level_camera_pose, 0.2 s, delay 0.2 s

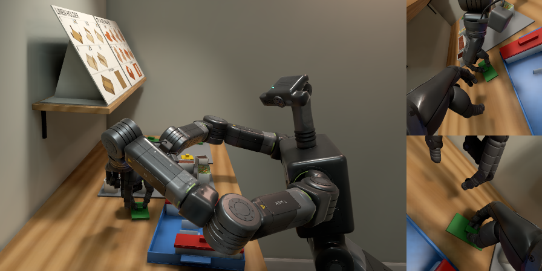R -165 488 990, 0 100 0, -97 0 -24, 11, tips 15 29 125, 23 55 126, 6 55 125, -10 43 56, -22 42 51. L -175 414 873, 0 100 0, 22 0 -97, 52, tips 15 -13 124, 23 -80 126, 6 -80 125, -10 -40 66, -22 -39 59. Base. Camera 1365, 2 25 97, 100 -7 0
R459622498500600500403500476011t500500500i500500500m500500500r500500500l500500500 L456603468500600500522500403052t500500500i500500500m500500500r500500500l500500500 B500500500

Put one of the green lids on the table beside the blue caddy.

R459623498500600499403500476000t501512496i500496498m499493496r500499500l501499501 L456603468500600500523500403052r500500499l500500499
